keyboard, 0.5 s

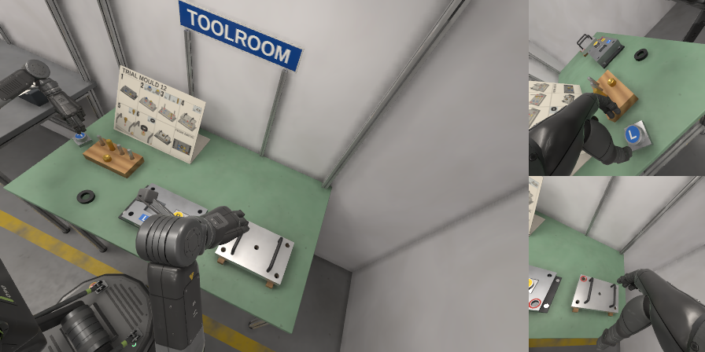R -11 548 210, 0 100 0, 68 0 74, 96, tips 15 -12 123, 21 106 124, 4 106 125, -13 107 122, -28 104 102. L -663 832 754, 0 100 1, -83 0 56, 62, tips 15 -8 125, 24 -86 126, 6 -85 125, -10 -40 66, -21 -39 60. Base. Camera 927, 15 80 58, 98 -19 0

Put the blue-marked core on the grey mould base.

L> a1 f53 w1 q1 x9 thumb 0 -4 0 index 0 5 0 middle 0 6 0
